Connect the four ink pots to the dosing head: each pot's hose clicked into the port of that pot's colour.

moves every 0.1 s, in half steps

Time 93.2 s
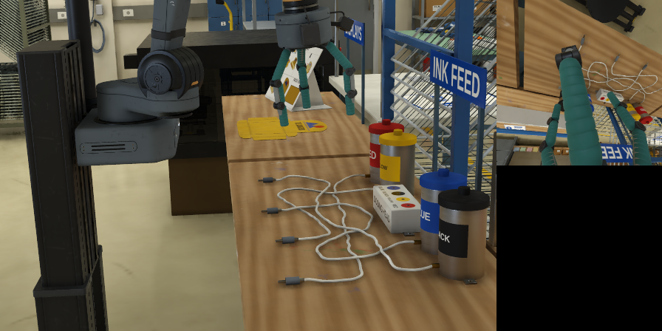C515 R530575604511599504409508541128e470484623

hold
B500503500
B500512500
B500524500
B500536500
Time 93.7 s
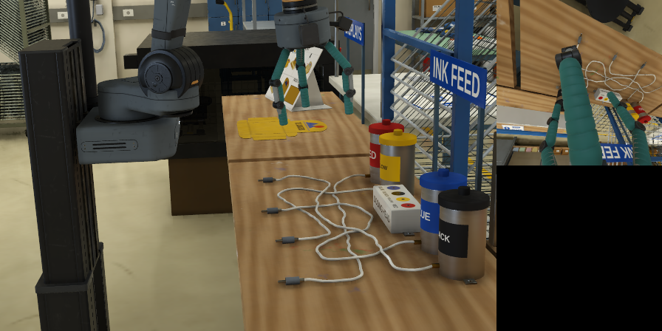C515 R530575610511599504409508541128e470484627

B500546500
B500554500
B500560500
B500564500
B499565500
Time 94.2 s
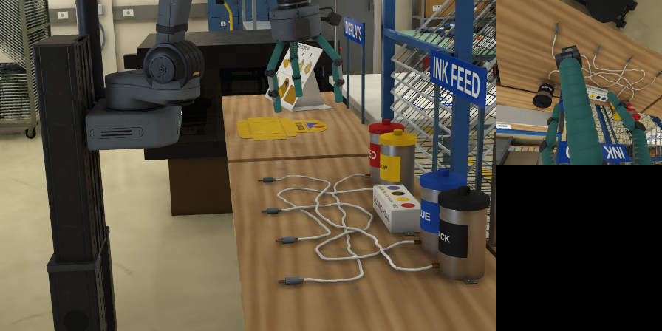C515 R528575642511599504409508541128e469484657

B499564500
B500562500
B500555500
B500548500
B500539500
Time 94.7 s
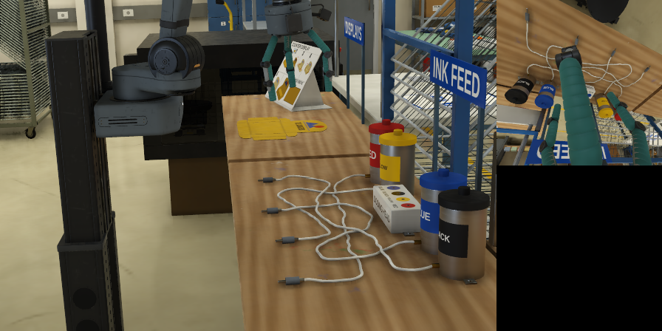C515 R527575673511599504409508541128e467484689

B500528500
B500516500
hold
hold
hold
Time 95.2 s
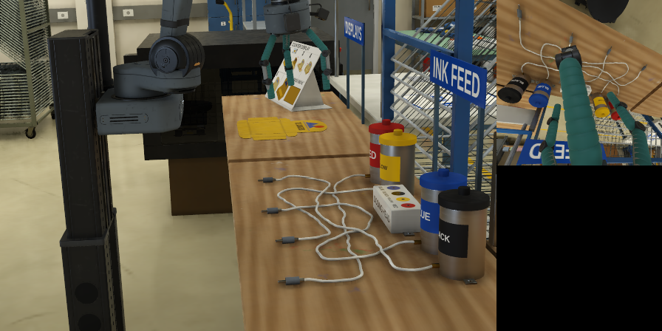C515 R526575678511599504409508541128e466484697

hold
hold
hold
hold
hold
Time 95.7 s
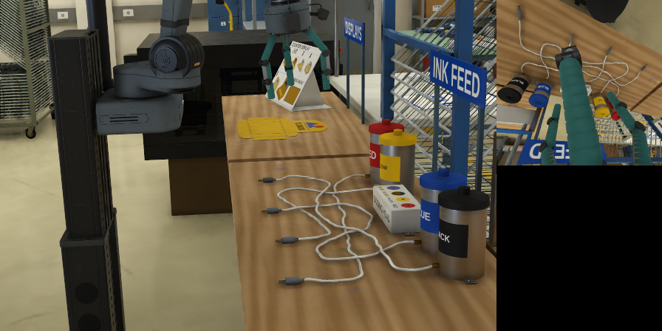C515 R526575678511599504409508541128e466484697

hold
hold
hold
R500508500e500508500
R500518500e500518500
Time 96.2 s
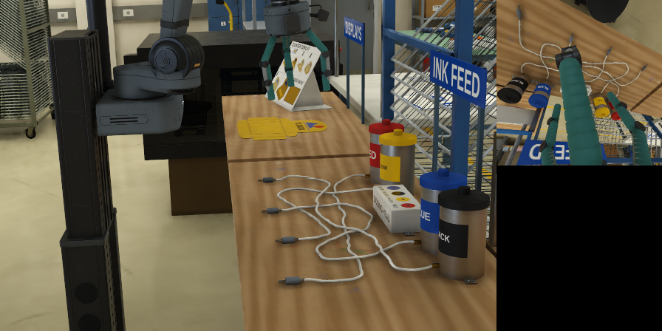C515 R526576678511599504409508541128e466485697

R500528500e500528500
R500538500e500536500
R500546500e502542500
R500552500e502544500
R500550500e502542500
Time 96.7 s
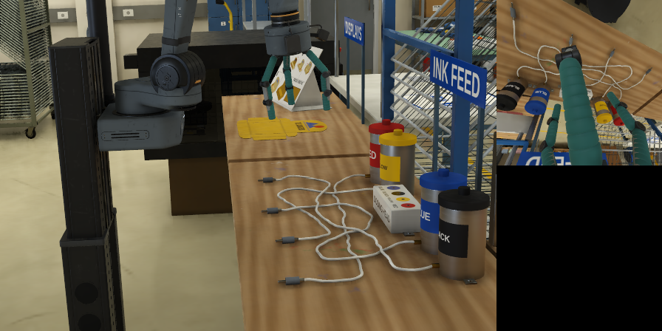C515 R526588678511599504409508541128e467495697

R500544500e500542500
R500540500e500542500
R500540500e500542500
R500538500e498540500
R500540500e500540500
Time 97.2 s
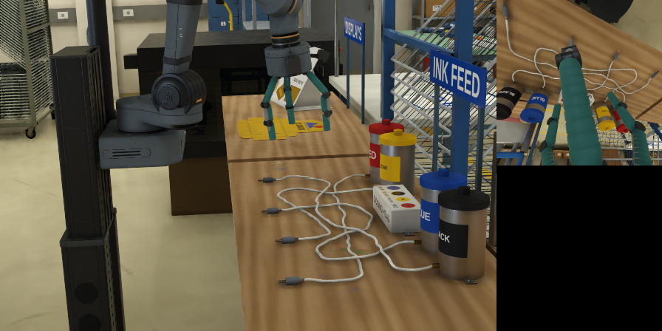C515 R526599678511599504409508541128e467506697

R500540500e500540500
R500540500e500540500
R500538500e498540500
R500538500e500540500
R500540500e500540500
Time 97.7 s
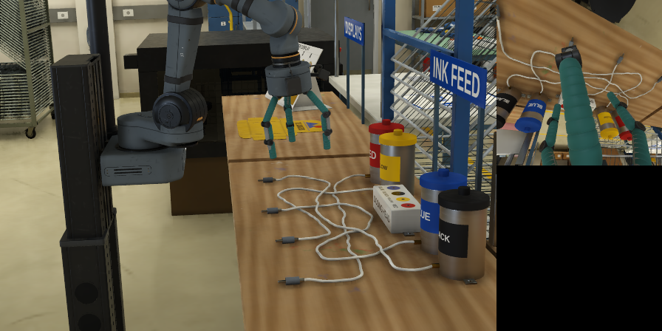C515 R526610678511599504409508541128e467517697

R500540500e500540500
R500540500e500540500
R500540500e500542500
R500540500e500542500
R500540500e500542500
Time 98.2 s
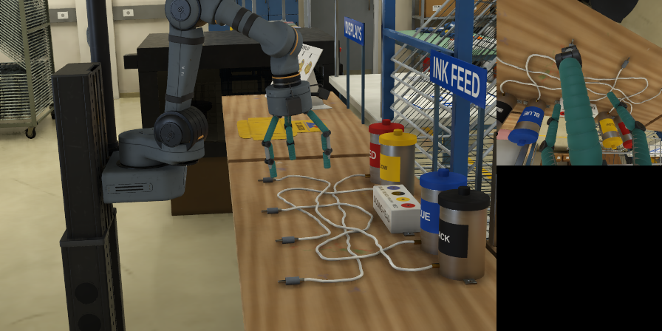C515 R526621678511599504409508541128e467528697

R500536500e498540500
R500528500e496540502
R500518498e498528502
Re500510500
hold
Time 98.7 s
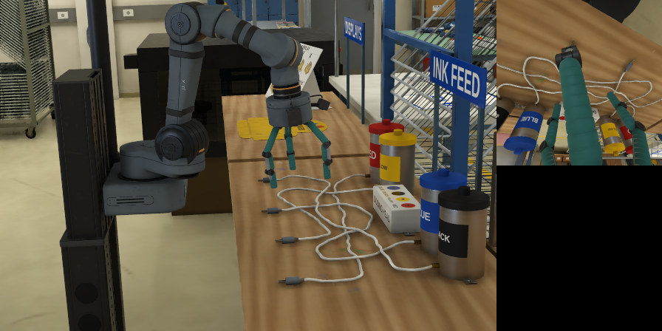C515 R526626678511599504409508541128e466536697

hold
hold
R500500504500500500460
R500500516500500500460
R501500532500498502460
R501502554498492504460
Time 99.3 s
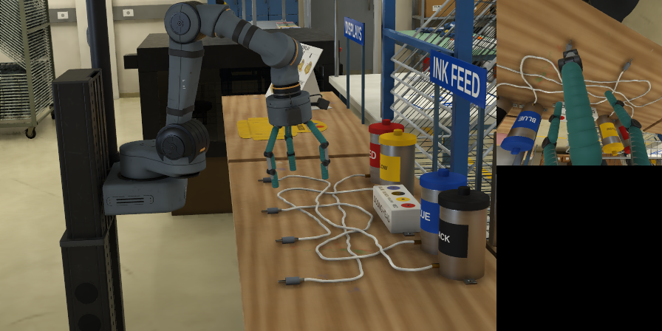C515 R526626681510599504409508540115e466536698

R503502576498486506460
R504502594498478508460
R504502602496474512460
R502504606496472514460
R502504606498472512460
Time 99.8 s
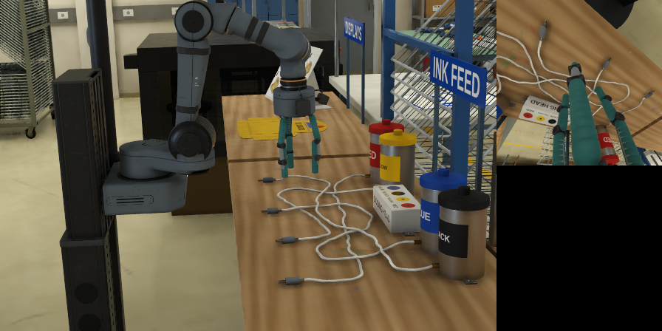C515 R527627706501600502402501521070e471536708

R502504604500472512463
R502506604502472514500
R502510604502472514500
R502510608502470514500
R500510608502468514500
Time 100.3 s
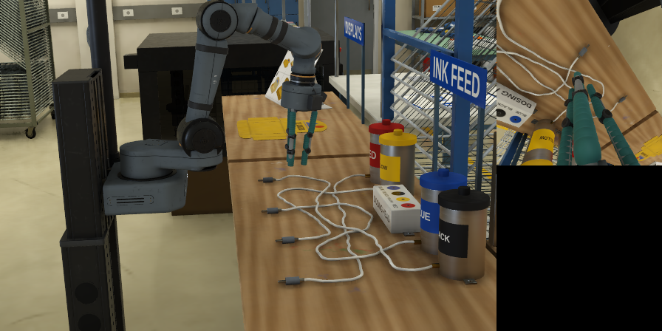C515 R528629735488599500401488494033e483537720

R500512606504468514500
R500514604506470514500
R500514602506468516500
R500516600508468516500
R500518596508468516500
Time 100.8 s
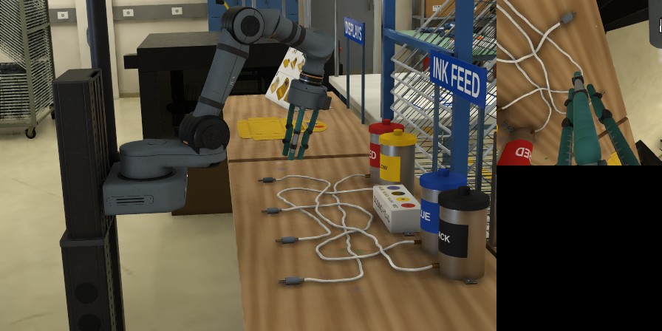C515 R528632763474596499410475464033e498542738

R498518588508468516500
R498520582510468516500
R497522576512470514500
R495522570512470516500
R493522564512470516500
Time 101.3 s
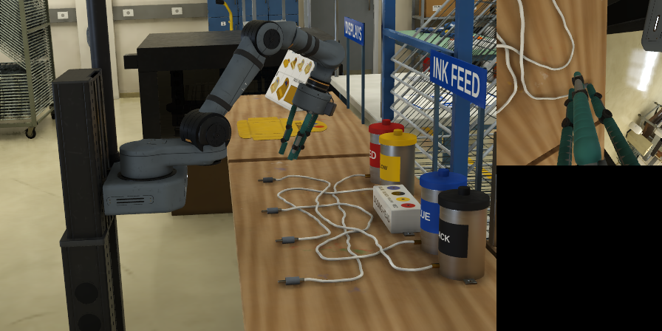C515 R527638785460591497429467437033e510553757

R493524556514472516500
R493526548514472516500
R493526540514472516500
R491526532514474516500
R490524524514476514500
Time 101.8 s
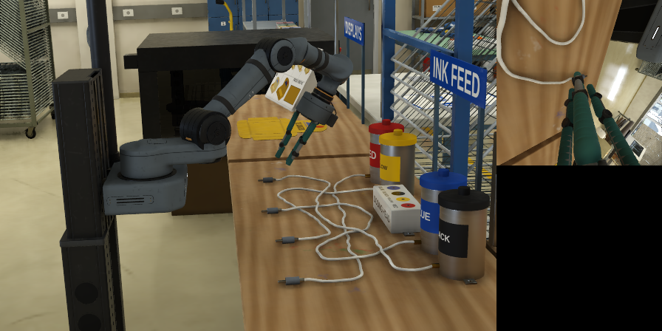C515 R525644797447585495454467418033e518566769

R490520514512482512500
R492516508510486508500
R492516504506490506500
R492514502504494504500
R496508500
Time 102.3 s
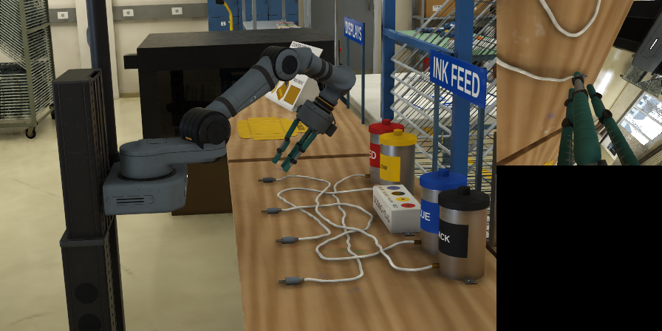C515 R523649800441581494468470410033e521571772

hold
R500500500
hold
R498502502
R490504500500500502500
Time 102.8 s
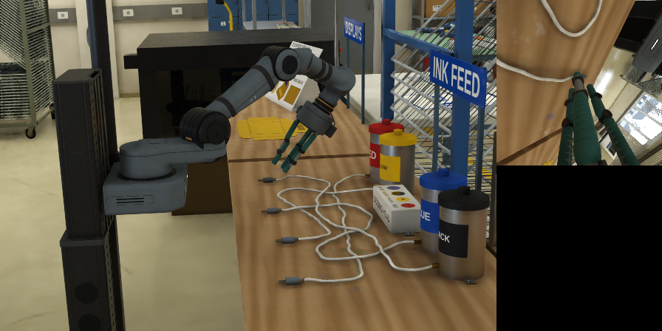C515 R523650800441581495468471410033e521571772

R482510500500502506500
R476518502498502512500
R472524503498502518500
R478524502498502518500
R486522500498504516500
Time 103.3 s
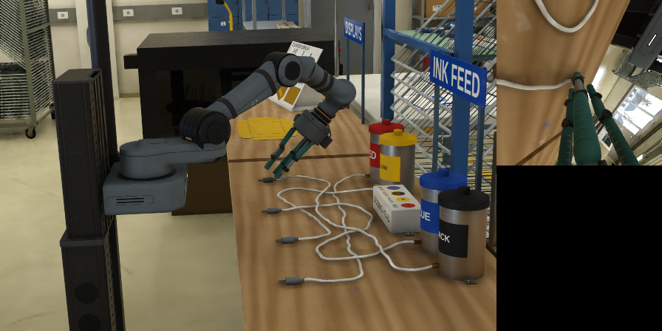C515 R517654800432573495470466411033e523576774

R494520500500502512500
R498518500500500508500
R500514502500500504500
R498512500
R498512500
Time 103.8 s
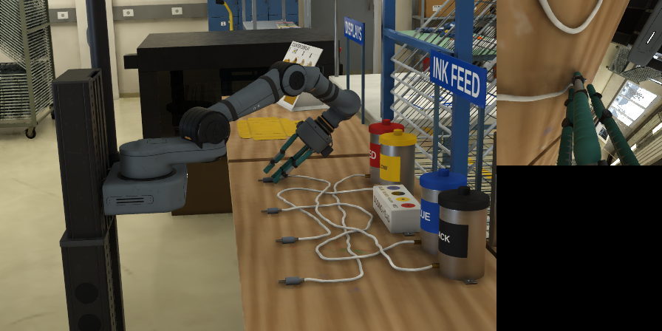C515 R516657800427568495472464411033e526582775

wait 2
R500508500500500500490
R502506500500500500490
R502508500500500500490
R500510502500500500490
R500508502500500498477
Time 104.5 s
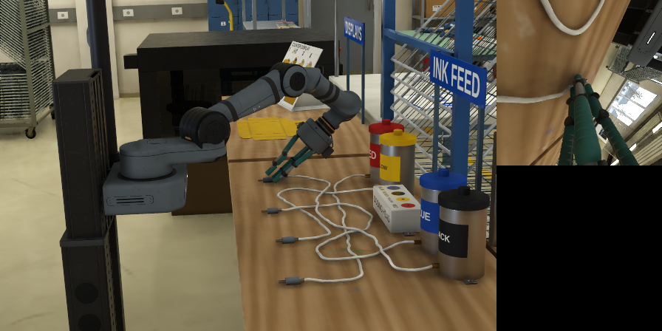C515 R516658800427568495472463411019e526583775

hold
hold
hold
R498488498
R500472496
